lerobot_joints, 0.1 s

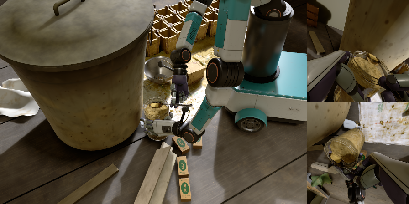R joints 50 3 -91 66 64 -19 135, 343 273 203, -6 100 -3, -6 -3 -100, 0, tips 15 41 121, 24 53 121, 5 55 122, -8 29 64, -17 31 56. L joints 24 36 -55 42 37 53 82, 419 290 126, 43 -80 -43, -88 -47 0, 93, tips 11 16 118, 22 -114 112, 4 -102 123, -12 -97 119, -28 -112 91. Torso joints 6. Camera 183 1193 1204, 18 -67 -72, -98 -22 -4
{"right_j1.pos": 49.7, "right_j2.pos": 3.2, "right_j3.pos": -90.5, "right_j4.pos": 66.4, "right_j5.pos": 64.4, "right_j6.pos": -19.2, "right_j7.pos": 135.2, "right_grip.pos": 0, "right_thumb_x.pos": 15.0, "right_thumb_y.pos": 41.2, "right_thumb_z.pos": 120.7, "right_index_x.pos": 23.9, "right_index_y.pos": 53.1, "right_index_z.pos": 120.7, "right_middle_x.pos": 5.5, "right_middle_y.pos": 55.2, "right_middle_z.pos": 122.5, "right_ring_x.pos": -7.9, "right_ring_y.pos": 29.0, "right_ring_z.pos": 64.0, "right_little_x.pos": -17.2, "right_little_y.pos": 30.9, "right_little_z.pos": 56.3, "left_j1.pos": 24.1, "left_j2.pos": 35.7, "left_j3.pos": -55.5, "left_j4.pos": 41.8, "left_j5.pos": 36.9, "left_j6.pos": 53.4, "left_j7.pos": 81.6, "left_grip.pos": 100, "left_thumb_x.pos": 10.9, "left_thumb_y.pos": 16.2, "left_thumb_z.pos": 118.5, "left_index_x.pos": 21.6, "left_index_y.pos": -114.4, "left_index_z.pos": 112.0, "left_middle_x.pos": 4.0, "left_middle_y.pos": -102.3, "left_middle_z.pos": 122.5, "left_ring_x.pos": -12.0, "left_ring_y.pos": -97.2, "left_ring_z.pos": 119.1, "left_little_x.pos": -27.9, "left_little_y.pos": -111.6, "left_little_z.pos": 90.9, "t1.pos": 5.6}

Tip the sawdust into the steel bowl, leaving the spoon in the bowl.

{"right_j1.pos": 47.7, "right_j2.pos": 4.4, "right_j3.pos": -88.0, "right_j4.pos": 69.6, "right_j5.pos": 53.9, "right_j6.pos": -19.6, "right_j7.pos": 139.3, "right_grip.pos": 0, "right_thumb_x.pos": 16.8, "right_thumb_y.pos": 50.9, "right_thumb_z.pos": 116.8, "right_index_x.pos": 22.4, "right_index_y.pos": 47.1, "right_index_z.pos": 118.9, "right_middle_x.pos": 5.7, "right_middle_y.pos": 51.2, "right_middle_z.pos": 120.5, "right_ring_x.pos": -8.2, "right_ring_y.pos": 29.2, "right_ring_z.pos": 63.1, "right_little_x.pos": -17.0, "right_little_y.pos": 31.0, "right_little_z.pos": 57.4, "left_j1.pos": 24.1, "left_j2.pos": 35.8, "left_j3.pos": -55.5, "left_j4.pos": 41.8, "left_j5.pos": 36.9, "left_j6.pos": 53.3, "left_j7.pos": 81.7, "left_grip.pos": 100, "left_thumb_x.pos": 10.1, "left_thumb_y.pos": 13.4, "left_thumb_z.pos": 119.1, "left_index_x.pos": 21.7, "left_index_y.pos": -115.3, "left_index_z.pos": 111.8, "left_middle_x.pos": 4.0, "left_middle_y.pos": -100.9, "left_middle_z.pos": 122.7, "left_ring_x.pos": -12.3, "left_ring_y.pos": -93.3, "left_ring_z.pos": 119.7, "left_little_x.pos": -27.9, "left_little_y.pos": -111.7, "left_little_z.pos": 90.9, "t1.pos": 5.6}
